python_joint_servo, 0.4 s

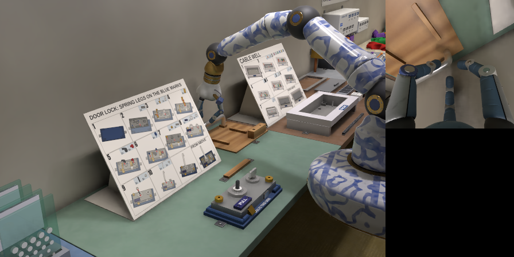R joints 35 56 25 66 -24 49 -26, 665 -228 906, 22 -4 -97, 93 30 20, 36, tips 0 -28 146, 22 13 146, -22 13 146. Torso joints 549. Base. Camera 68 1091 1426, 41 -84 -36, -90 -43 -2
arm.servo_j([0.610, 0.976, 0.441, 1.159, -0.414, 0.864, -0.455])
arm.gripper.move(0.036)
arm.move_thumb(0.000, -0.028, 0.146)
arm.move_index(0.022, 0.013, 0.146)
arm.move_middle(-0.022, 0.013, 0.146)
torso.move(0.549)
base.move(0.000, 0.000, 0.000)

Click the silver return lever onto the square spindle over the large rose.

arm.servo_j([0.608, 1.036, 0.447, 1.161, -0.459, 0.819, -0.424])
arm.gripper.move(0.039)
arm.move_index(0.024, 0.014, 0.147)
arm.move_middle(-0.024, 0.014, 0.147)
torso.move(0.550)
